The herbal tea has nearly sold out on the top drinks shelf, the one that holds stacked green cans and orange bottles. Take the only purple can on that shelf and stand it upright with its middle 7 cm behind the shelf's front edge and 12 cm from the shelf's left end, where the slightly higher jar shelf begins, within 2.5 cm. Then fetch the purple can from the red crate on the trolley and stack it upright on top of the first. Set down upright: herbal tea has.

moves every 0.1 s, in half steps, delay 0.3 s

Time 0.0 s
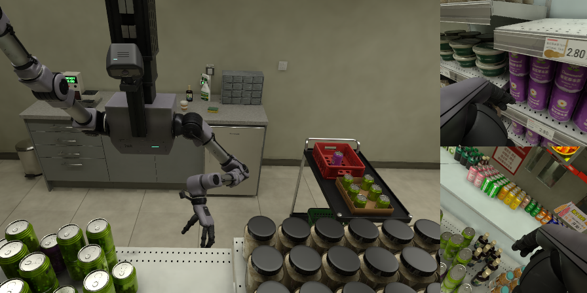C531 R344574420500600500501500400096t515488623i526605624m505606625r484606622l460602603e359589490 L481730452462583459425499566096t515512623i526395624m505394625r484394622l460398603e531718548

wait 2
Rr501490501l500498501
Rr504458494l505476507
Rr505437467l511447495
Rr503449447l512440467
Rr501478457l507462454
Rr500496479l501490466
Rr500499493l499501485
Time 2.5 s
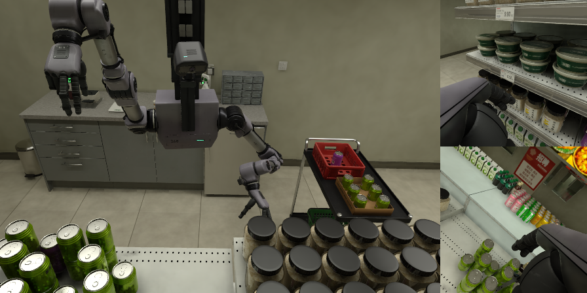C531 R416574429500600500515500401096t515488623i526605624m505606625r489540566l473538560e420589500 L547730479468583454417499555096t515512623i526395624m505394625r484394622l460398603e582718581

B489542516
B491533513
B493525510
B496514506
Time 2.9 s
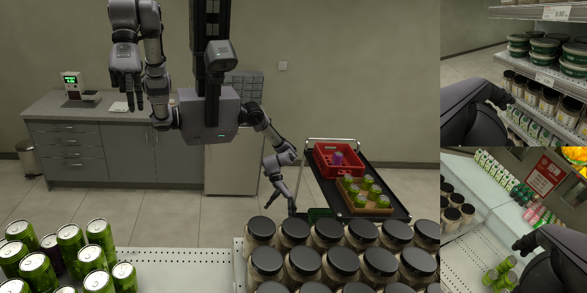C531 R449574436500600500521500402096t515488623i526605624m505606625r489540566l473538560e449589507 L577730496471583452413499550096t515512623i526395624m505394625r484394622l460398603e605718600

hold
hold
hold
hold
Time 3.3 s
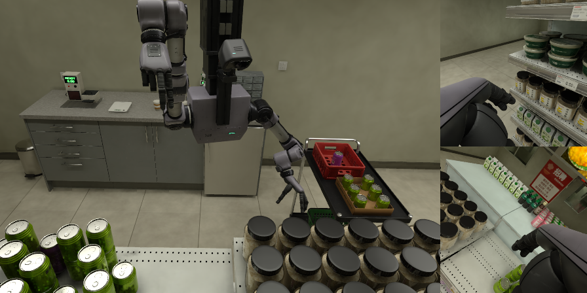C531 R464574441500600500524500403096t515488623i526605624m505606625r489540566l473538560e462589512 L590730504473583451412499547096t515512623i526395624m505394625r484394622l460398603e615718609

hold
hold
R489512486500504498500t500502501i500498501m500498500
R475526468498510498500t500506501i499495501m500494500
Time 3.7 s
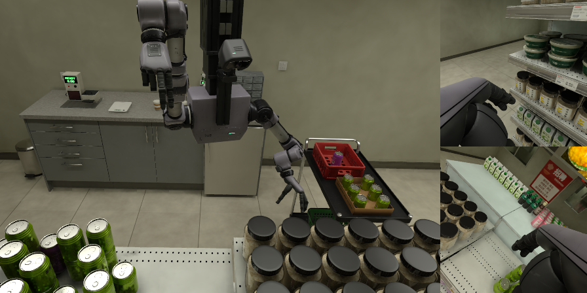C531 R464574440500600500524500403096t515488623i526605624m505606625r489540566l473538560e461589511 L589730503473583451412499547096t515512623i526395624m505394625r484394622l460398603e614718608

R459542451498516498500t500509501i499491501m500491500
R449550441497520496500i499495500m500495500
R442558436495520497500t500505500i500496500m500495500
R438560435495522497500t500505501i500499500
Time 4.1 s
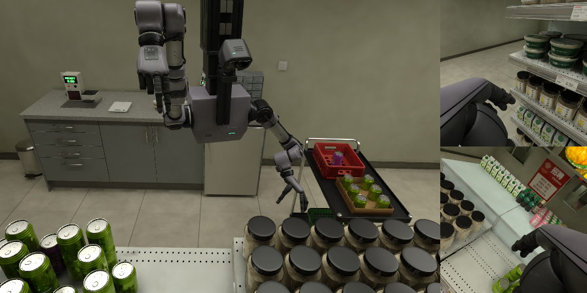C531 R462577437501600499521499402096t515490624i526603625m505604625r489540566l473538559e461593508 L590730503473583451412499547096t515512623i526395624m505394625r484394622l460398603e615718608

R438562435495522497500t500512501i500494501m500493500r500500498l500500498
R434564438496524499500t500499500i500499500m500499500r500501500l500499500
R433564442494524501500t500497499r500500501l500500501
R430566447494524501500t500494499r500500501l500500501
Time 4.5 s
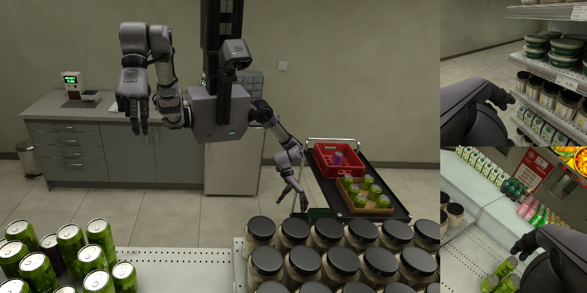C531 R450589424503600496506496400083t515499624i525596626m505596625r489540566l473538559e457604498 L590730503473583451412499547096t515512623i526395624m505394625r484394622l460398603e615718608

R429564453493522504500
R426566458493522506500
R425568462493524506500
R424566469493524507500
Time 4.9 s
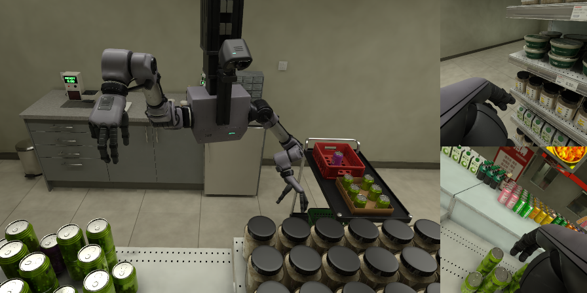C531 R435603411503600492488493401081t515499624i525595626m505595625r489540566l473537560e451614491 L590730503473583451412499547096t515512623i526395624m505394625r484394622l460398603e615718608

R419566474494524509500
R416566476494522509500
R417564482492522512500
R414566487493524514500
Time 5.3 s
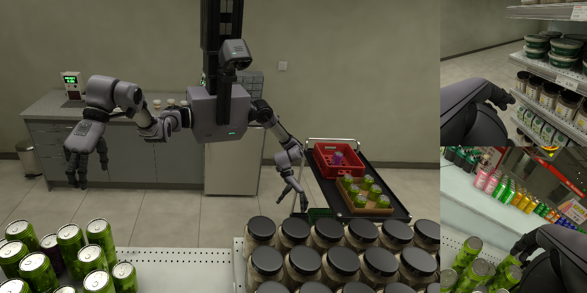C531 R419617403497599487472487405082t515499624i525595626m505595625r489540566l473538560e445628486 L590730503473583451412499547096t515512623i526395624m505394625r484394622l460398603e615718608

R415562495493522516500
R416566499491520518500
R433578499493516514500
R447594501496514511500
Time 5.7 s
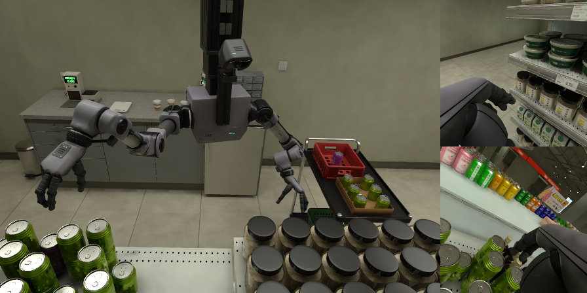C531 R400631398486598484457479412082t515499624i525595626m505595625r489540566l473538560e438642484 L590730503473583451412499547096t515512623i526395624m505394625r484394622l460398603e615718608

R467596501497508507500
R484596499499504504500
R492582500
R498556500
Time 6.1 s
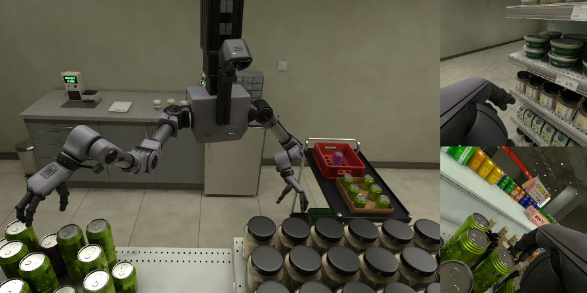C531 R384647398474595482449470419082t515499624i525595626m505595625r489540566l473538560e431660485 L590730503473583451412499547096t515512623i526395624m505394625r484394622l460398603e615718608

R500530500
hold
hold
hold
